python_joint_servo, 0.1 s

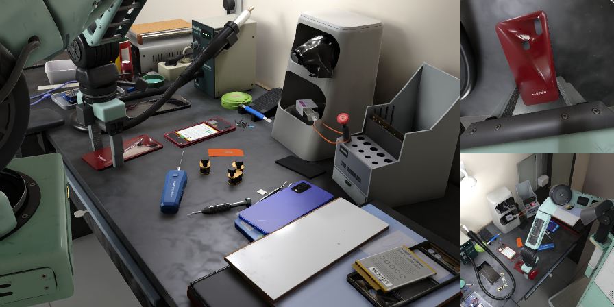R joints -45 69 43 92 -63 46 94, 374 401 13, 0 0 -100, 39 -92 0, 76. Torso joints 679. Camera 339 -527 493, 27 84 -47, 95 -31 0
arm.servo_j([-0.790, 1.203, 0.751, 1.613, -1.094, 0.798, 1.645])
arm.gripper.move(0.076)
torso.move(0.679)

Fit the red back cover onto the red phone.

arm.servo_j([-0.788, 1.200, 0.753, 1.614, -1.092, 0.801, 1.642])
arm.gripper.move(0.074)
